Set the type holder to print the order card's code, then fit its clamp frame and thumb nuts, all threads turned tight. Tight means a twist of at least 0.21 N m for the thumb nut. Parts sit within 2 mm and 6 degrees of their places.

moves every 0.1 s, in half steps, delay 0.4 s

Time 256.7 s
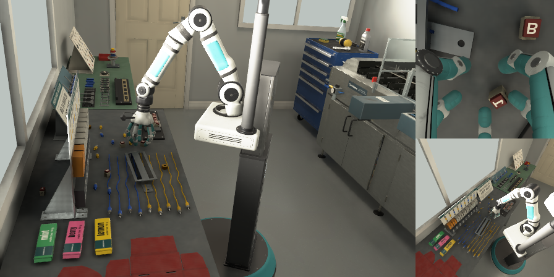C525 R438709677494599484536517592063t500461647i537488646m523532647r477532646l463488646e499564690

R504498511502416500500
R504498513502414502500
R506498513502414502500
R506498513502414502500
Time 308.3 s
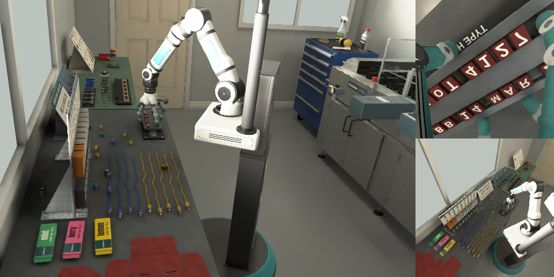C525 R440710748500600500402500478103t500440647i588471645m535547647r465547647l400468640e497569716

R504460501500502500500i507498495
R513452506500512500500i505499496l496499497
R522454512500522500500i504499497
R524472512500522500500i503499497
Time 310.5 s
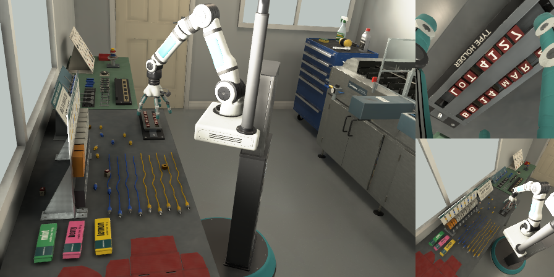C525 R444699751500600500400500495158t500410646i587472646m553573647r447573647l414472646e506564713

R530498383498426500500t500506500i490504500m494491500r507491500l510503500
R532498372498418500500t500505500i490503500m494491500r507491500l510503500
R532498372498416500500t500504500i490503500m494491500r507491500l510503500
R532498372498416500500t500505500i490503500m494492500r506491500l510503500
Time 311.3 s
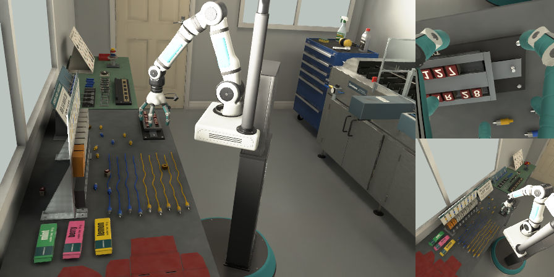C525 R451699722500600500423500436128t500427647i569478647m543558647r458558647l432478647e515558699

R532498372498418498500t500508500i489503500m494491500r507490500l511504500
R532498372498418498500t500508500i489503500m493490500r507490500l511504500
R532498370498416498500t500509500i489503500m493490500r507490500l512504500
R530500371498416498500t500510500i488504500m493490500r507490500l512504500
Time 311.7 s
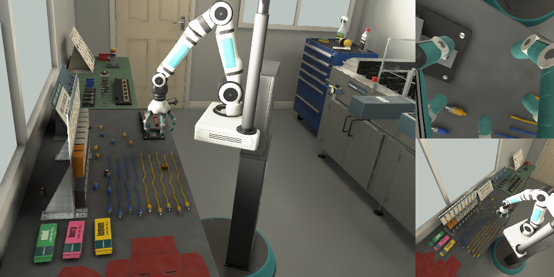C525 R458699691500600501483501401104t500435647i556482647m534547647r467546647l445482647e522556691

R530510373496418499500t500511500i488504500m493490500r507490500l512504500
R531526375496418499500t500511500i488504500m493491500r503495500l511503500
R524540396498432500500t500511499i494502499m496495499r503495499l506502499
R516546430498456500500t500511499i495502499m497496499r502497499l505501499
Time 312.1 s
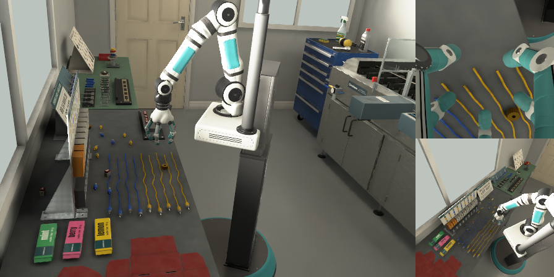C525 R464699666500600501537501407083t500444647i545485647m528538647r474537647l455486647e524556685

R508536464496476499500t500511500r502497500
Rt500505498i490503496m494491496r506492496l511503496
R502502500498498500500t500499500i499500500m500499500r501500500l501500500
Rt500501501r500500501
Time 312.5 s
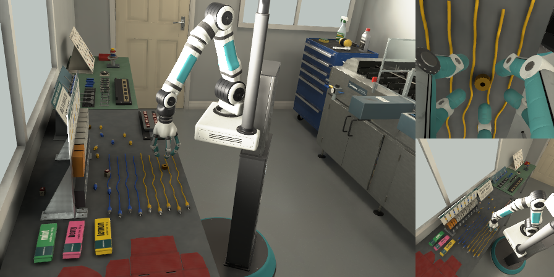C525 R471704637500600501586501449056t500459647i531490647m519526647r480527647l469490647e518559674

Rt500502500i499500500m499499500r501499500l501501500
Rt500512496i486505493m491488493r509487493l515505493
Rt500501500i502500501m501501501r499501500l498500501
Rt500502500i499500500m499500500r500499500l500501500
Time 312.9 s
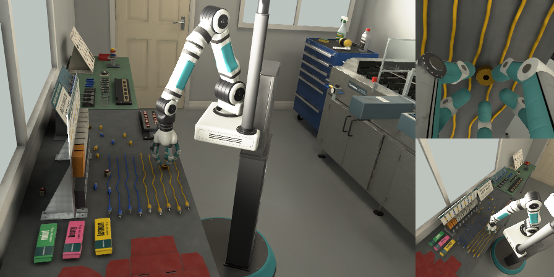C525 R472709632501600500591499459042t500468646i526492645m516522645r484522645l475492645e514561669

R500498502t500496502i509497504m506508504r494508504l490497504
Rt500499501m503505502
hold
hold
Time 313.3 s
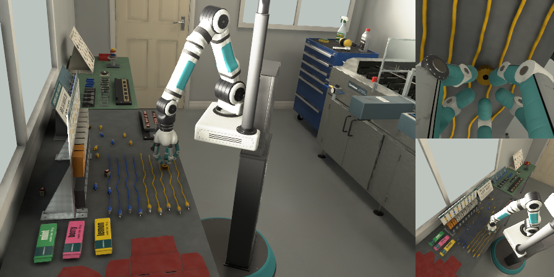C525 R472709632500600500591500459029t500474644i519494642m512516642r488516642l482494643e514561669

R503514504t500502500i497501500m498498500r502498500l503501500
R503528506t500506500i494502500m496494500r504495500l505501500
R503530506t500509500i491503500r506492500
R503522504t500504500i496501500r503496500l505501500
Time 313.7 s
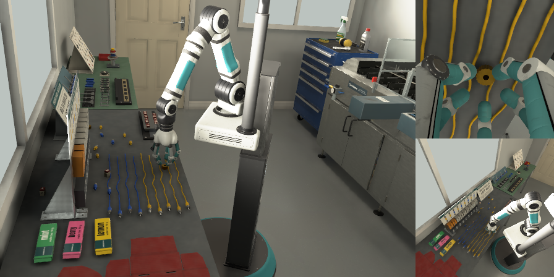C525 R472709632500600500591500459043t500470646i527491646m517524646r483523646l473491646e514561669

R502512502t500505500i496502500m497496500r503496500l505502500
Rl505502500
Rt500503499i496501498m498497498r503496498l503501498
Rt500505497i491502496m495494496r505493496l507502496
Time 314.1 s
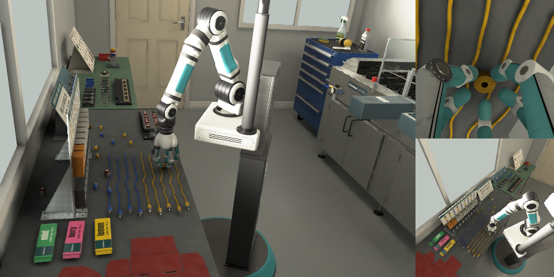C525 R472713632500600500591500459034t500475646i523492646m514520647r485520647l476492647e511563667

R500500502t500506497i490502495m495493495r505492495l507502495
R500496502i491503496r505493496
R501478504m496495497
R499458514l507502497
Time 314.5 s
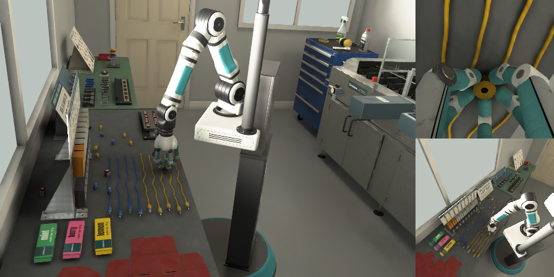C525 R472715632500600500591500459026t500479647i520494647m512517647r488517647l480494647e510564666

R490438545
R479430575t500506497i491503496m496494497r505493496l508502497
R472452603
R468480615i491502495
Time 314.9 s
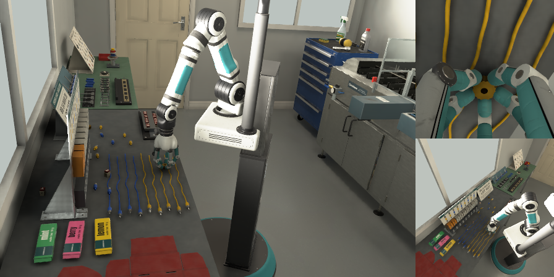C525 R472714632500600500591500459023t500480646i519494646m511515645r489516646l481494645e511563667

R466496620
R466500620
R467500622502502502500
R467500622
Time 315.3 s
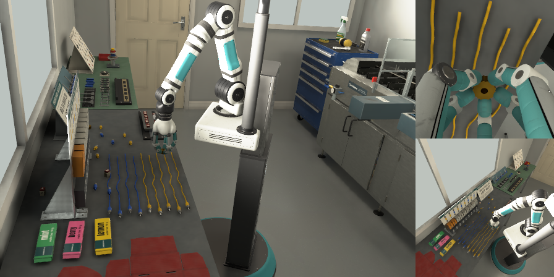C525 R469702644500600499591500459023t500480646i519494646m511516645r489516646l481494646e520557680

R467500622
R466500620
R468508617
R471518609
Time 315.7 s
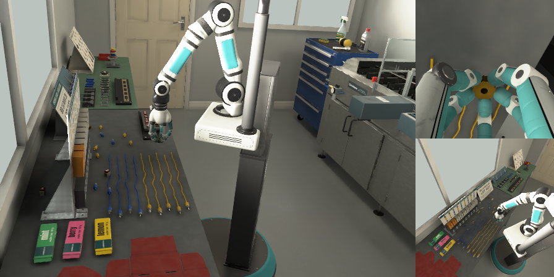C525 R461701673500600499591499458023t500480646i519494646m511516645r489516646l481494646e520557687

R479530577
R488536545
R495524519
R501508506
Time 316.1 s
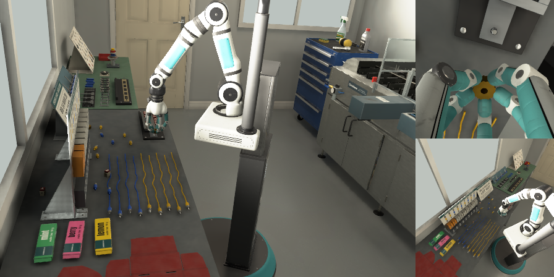C525 R455701695500600499591500458023t500480646i519494646m511516645r489516646l481494646e515558694

hold
Rm497494497r505492496l507503496
R502500500
R502506500
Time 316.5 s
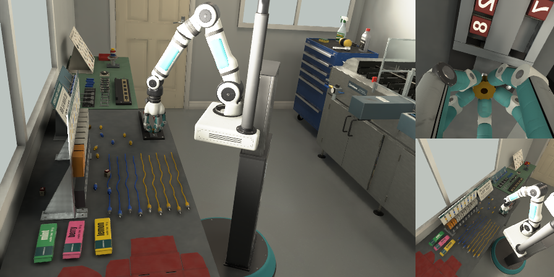C525 R450708709500600500591499458023t500480646i519494646m511516645r489516646l481494646e507561699

R502510500
R502512502
R502512502
R502508502
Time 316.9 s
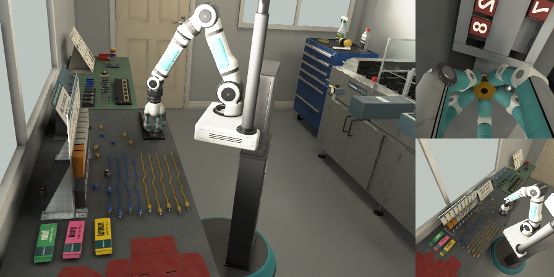C525 R450708710500600500591500458023t500480646i519494646m511515645r489515646l481494646e507561698

R502506500500508500500
R502506500500544500500
R502504500500584500500
R504504501500604500500
